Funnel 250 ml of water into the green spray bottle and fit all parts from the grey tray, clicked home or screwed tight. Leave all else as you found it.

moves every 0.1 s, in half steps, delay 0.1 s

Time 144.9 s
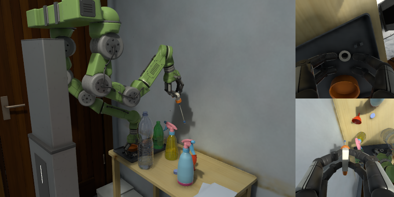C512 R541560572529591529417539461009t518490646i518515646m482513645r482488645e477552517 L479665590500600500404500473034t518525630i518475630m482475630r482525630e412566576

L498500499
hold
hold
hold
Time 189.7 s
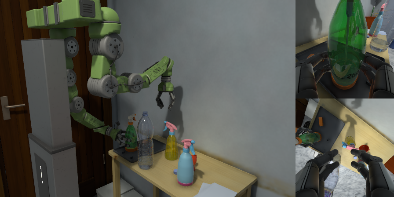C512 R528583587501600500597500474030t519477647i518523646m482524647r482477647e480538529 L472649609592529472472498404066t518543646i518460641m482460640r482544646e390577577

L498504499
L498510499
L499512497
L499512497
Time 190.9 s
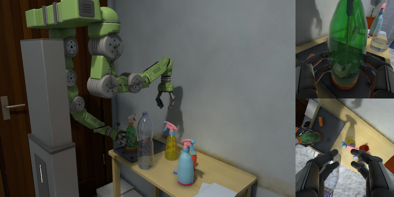C512 R528583586501600500597499474030t519477647i518523646m482524647r482477647e480538529 L473649610592528472472498404066t519543646i518461641m482461640r482544646e391577579

hold
L498504499t500487499i500517497m500517497r500480498
L497508496t500501500i500501500m500501500r500500501
L498508495i500499502m500500502r500501501
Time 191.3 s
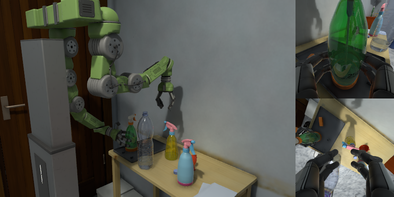C512 R528583587501600500597500474030t519477647i518523646m482524647r482477647e480538529 L473649610592529472472498404068t519544646i518461641m482460640r482545646e391577578

L498504495t500501500i500499503m500499503r500500501
L498498495i500499504m500499504r500500501
L497494496t500501501i500499504m500500505r500501500
Lt500507500i500490503m500490505r500507499
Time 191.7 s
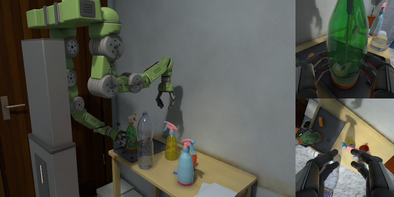C512 R528583587501600500597500474030t519477647i518523646m482524647r482477647e480538529 L472650610592529472472498404075t519547646i518457645m482456643r482548647e390577578

Lt500515499i500483501m500483503r500511499
Lt500513500m500484501r500511500
L497498501t500506500m500492499
L482498504m500498499
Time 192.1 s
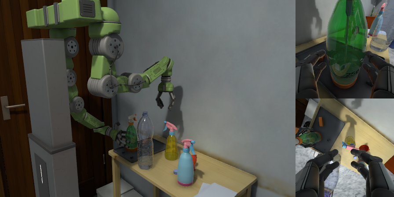C512 R528583587501600500597500474030t519477647i518523646m482524647r482477647e480538529 L472649609592529472472498404104t519561647i518441647m482440647r482559647e390577577

L463496509i500499500
L449494513
L443494516
L441494515
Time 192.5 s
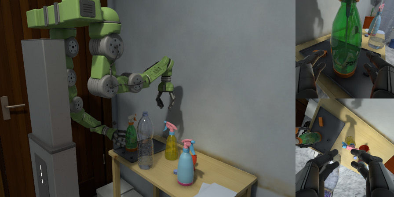C512 R528583587500600500597500474030t519477647i518523646m482524647r482477647e480538529 L464648612592529473472498404105t519561647i518439647m482439646r482561647e389577576

L443494516
L451494514
L461496513
L476498505
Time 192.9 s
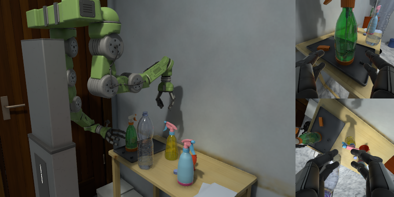C512 R528583587501600500597500474030t519477647i518523646m482524647r482477647e480538529 L453647615592529473472498404105t519561647i518439647m482439646r482561647e387577576

hold
hold
hold
hold
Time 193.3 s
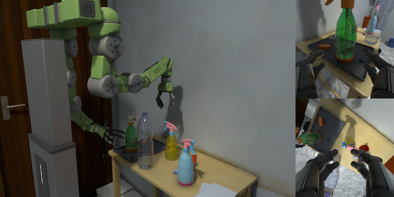C512 R528583587501600500597500474030t519477647i518523646m482524647r482477647e480538529 L451647616592529472472498404105t519561647i518439647m482439646r482561647e387577577

hold
hold
L501500498
hold
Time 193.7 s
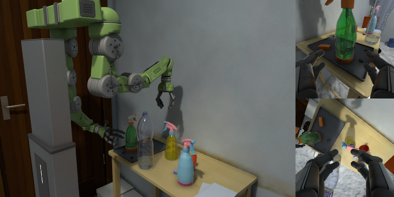C512 R528583587501600500597500474030t519477647i518523646m482524647r482477647e480538529 L451647616592529472472498404105t519561647i518439647m482439646r482561647e387577577

hold
hold
Lt500501500
Lt500504501i500496501m500496501r500504501
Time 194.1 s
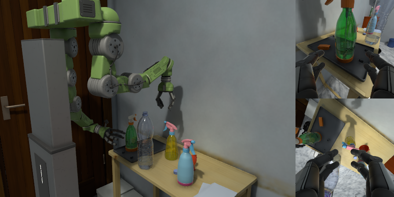C512 R528583587501600500597500474030t519477647i518523646m482524647r482477647e480538529 L452647616592529472472498404105t519561647i518439647m482439646r482561647e387577577

Lt500509501i500491501m500492501r500509501
Lt500511500i500489500m500489500r500511500
Lt500509499i500492499m500491499r500508499
hold
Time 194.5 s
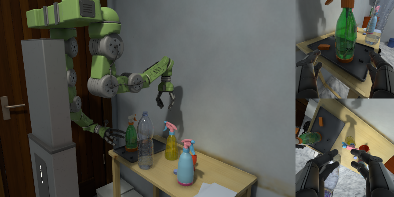C512 R528583587501600500597500474030t519477647i518523646m482524647r482477647e480538529 L452647616592529472472498404126t519571647i518429647m482429647r482571647e387577577

hold
Li500499500r500501500
hold
L501492510495498504500t500493500i500506500m500507500r500494500
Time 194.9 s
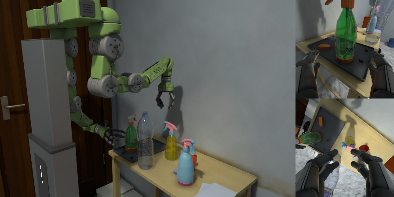C512 R528583587501600500597500474030t519477647i518523646m482524647r482477647e480538529 L452647616592529472472498404126t519575646i518426647m482426646r482574646e387577577

L506484531489496512500t500487500i500512500m500512500r500488500
L511472554479494521500t500488500i500511500m500512500r500488500
L516460578470492529500t500491500i500511500m500512500r500489500
L525452592465488538500t500494500i500511500m500512500r500489500
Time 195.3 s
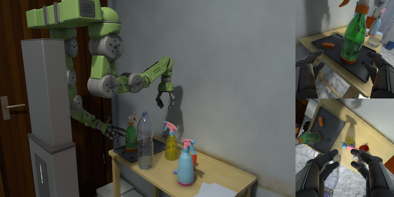C512 R528583587501600500597500474030t519477647i518523646m482524647r482477647e480538529 L453644624589536472476484404108t519562647i518438647m482438647r482561647e388576579

L533450594465486542500t500495500i500511500m500512500r500489500
L547454584468480542500t500495500i500511500m500512500r500489500
L564458570474476543500t500493500i500511500m500512500r500489500
L582466550482472545500t500492500i500511500m500512500r500489500
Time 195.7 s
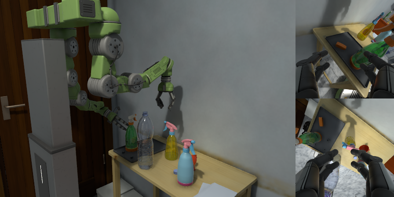C512 R528583587501600500597499474030t519477647i518523646m482524647r482477647e480538529 L461635643579554471496456410087t519554647i518452647m482453647r482548647e392571592

L599472532490468547500t500491500i500511500m500512500r500488500
L609480517495466545500t500491500i500512500m500512500r500488500
L615482511500464546500t500491500i500512500m500512500r500488500
L612486505502464545500t500491500i500512500m500511500r500488500
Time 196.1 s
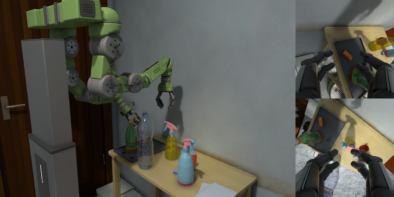C512 R528583587501600500597499474030t519477647i518523646m482524647r482477647e480538529 L482630650563576482531454417062t519543647i518465647m482467647r482534647e402566597

L607490500502464545500t500489500i500506500m500505500r500494500
L588500490501464544500t500488500i500506500m500504500r500494500
L561512477499462543500t500488500
L527530460498458540500t500495498i500511497m500510497r500489497
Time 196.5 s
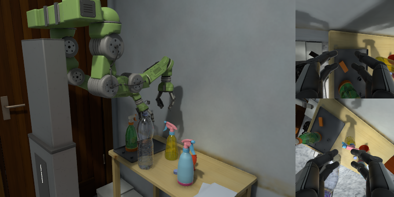C512 R528583587501600500597499474030t519477647i518523646m482524647r482477647e480538529 L502630650538592495564470430039t519529647i518475647m482475647r482525647e420556603

L494544444497456537500t500498500i500501500m500501500r500499500
L468554434497458535500t500498500i500499500
L456558432499460531500
L455552441499466527500
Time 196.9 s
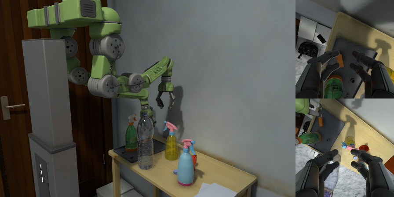C512 R528583587501600500597499474030t519477647i518523646m482524647r482477647e480538528 L500640639513599500588489454031t519524646i518478646m482478646r482522647e430552600

L465540455498474520500r500501500
L479522472498484512500
L491510488
L495500497499498502500e502504501
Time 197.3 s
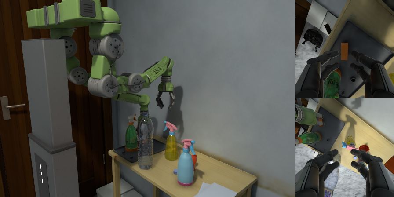C512 R528583587501600500597500474030t519477647i518523646m482524647r482477647e480538529 L494648631500600500595500469031t519523646i518477646m482477647r482523647e432553596

L497498498
hold
hold
L499520497
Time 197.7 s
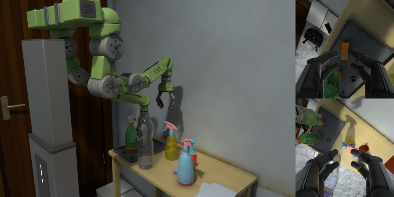C512 R528583587501600500597500474030t519477647i518523646m482524647r482477647e480538529 L494648631500600500595500469031t519523646i518477646m482477647r482523647e432554596

L497540496501500498500
L497548496
L498542499
L498532499
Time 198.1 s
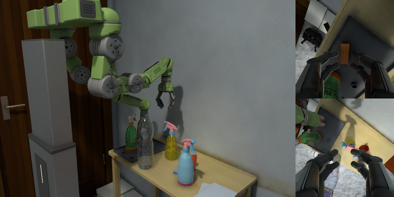C512 R528583587501600500597500474030t519477647i518523646m482524647r482477647e480538529 L494656630500600500595500470031t519523646i518477646m482477647r482523647e435554597

L498522499
hold
hold
L497498498
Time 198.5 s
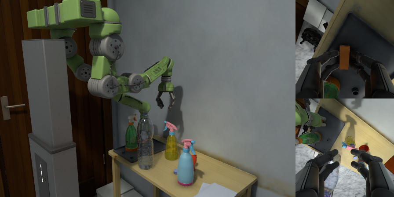C512 R528583587501600500597500474030t519477647i518523646m482524647r482477647e480538529 L494660631500600500595500469031t519523646i518477646m482477647r482523647e438553599

hold
Lt500498500i500502500m500503500r500497500
Lt500495500i500505500m500505500r500495500
Lr500495500
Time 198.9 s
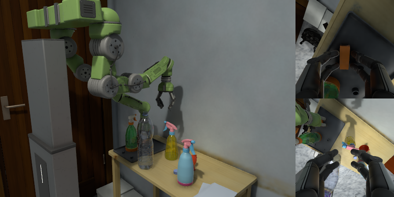C512 R528583587501600500597500474030t519477647i518523646m482524647r482477647e480538529 L494660631500600500595500469029t519522646i518478646m482478647r482522647e438553599

Lt500495500i500505500m500505500r500495500
Lt500495500i500505500m500505500r500494500
Lt500499500i500501500m500501500r500498500
Lt500497498i500506497m500506497r500493497
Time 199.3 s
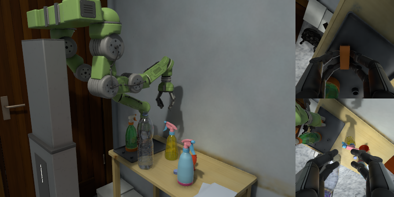C512 R528583587501600500597500474030t519477647i518523646m482524647r482477647e480538529 L494660631500600500595500469020t519517647i518481647m482482647r482518647e438553599

Lt500495497i500509496m500509496r500491496
hold
Li500507498
Lt500495499
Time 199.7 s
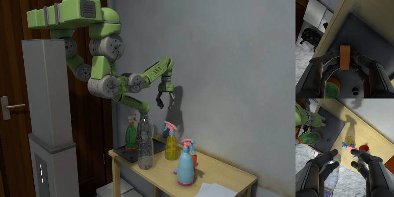C512 R528583587500600500597500474030t519477647i518523646m482524647r482477647e480538529 L494660631500600500595500469019t519517646i518483646m482483646r482517647e438553599

hold
hold
hold
hold
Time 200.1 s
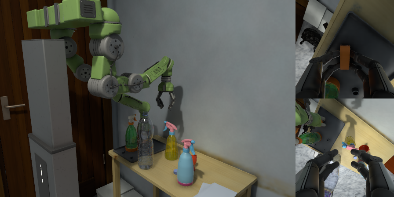C512 R528583587501600500597500474030t519477647i518523646m482524647r482477647e480538529 L494660631500600500595500469019t519517646i518482646m482483646r482517646e438553599

L497496498
L495496497
hold
hold
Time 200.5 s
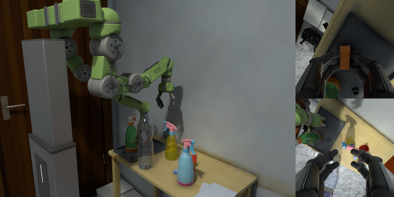C512 R528583587500600500597500474030t519477647i518523646m482524647r482477647e480538529 L494660630500600500595500470019t519517646i518482646m482483646r482517646e438554599

hold
L498486499t500491497i500513496m500513496r500487495
L498472499t500486494i500520492m500520492r500479491
L498454499i500521491m500521491
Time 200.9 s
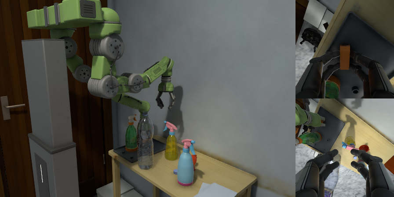C512 R528583587500600500597500474030t519477647i518523646m482524647r482477647e480538529 L494659630500600500595500469018t519517646i518483646m482483646r482517646e437554599

L496438500500504500500
L496426503500520500500
L496420507499536502500
L498420512499550502500
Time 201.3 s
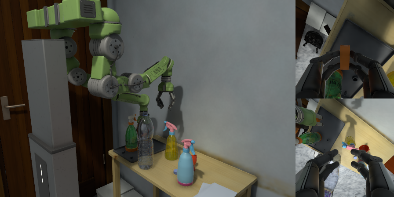C512 R528583587500600500597500474030t519477647i518523646m482524647r482477647e480538529 L494645631501600501592500461018t519516646i518483646m482483646r482517646e431554595

L501422514499558502500
L499424513498560503500e499484506
L499424513498560503500e502484508
L497424514499560502500e502484508
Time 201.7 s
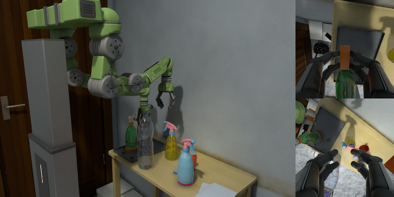C512 R528583587500600500597500474030t519477647i518523646m482524647r482477647e480538529 L494629634500600500569500427018t519516646i518483646m482483646r482517646e428551595

L498426512497560501500
L493432508497560501500
L492438507499562502500
L487446502499560502500
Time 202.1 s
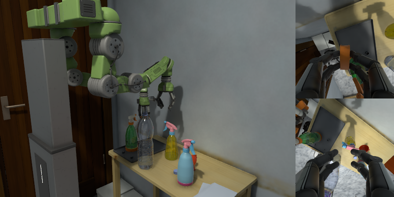C512 R528583587500600500597500474030t519477647i518523646m482524647r482477647e480538529 L493614636500600499531500405018t519516646i518483646m482483646r482517646e428548596

L483454497499560502500
L481462494499558502500
L475468491499558502500
L470474488498560499500
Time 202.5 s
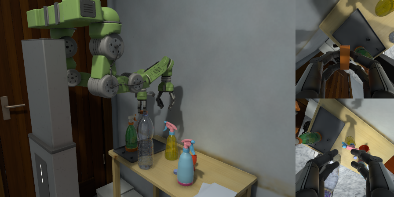C512 R528583587500600500597500474030t519477647i518523646m482524647r482477647e480538529 L490605636499600500488500401018t519516646i518483646m482483646r482517646e425546595

L469480485498560499500
L469484482499558502500e479514488
L467484482499558502500e480514487
L467486482499558502500e476512486
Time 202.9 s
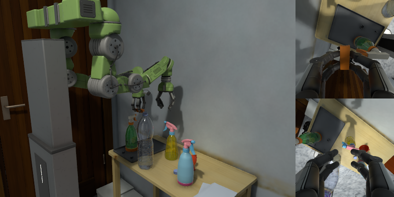C512 R528583587500600500597500474030t519477647i518523646m482524647r482477647e480538529 L483601633499600500447499415018t519516646i518483646m482483646r482517646e420548592

L470484483500560500500e478508486
Re502498501 L473486483500560500500e483510489
L477488483499558502500
L484490484499558502500
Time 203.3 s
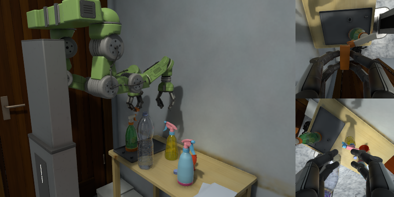C512 R528583587500600500597500474030t519477647i518523646m482524647r482477647e480538529 L478598629500600500416500446018t519516646i518483646m482483646r482517646e415551588

L490490485499558502500
L498490487500558500500
L503494486500560500500
L508494486497560501500
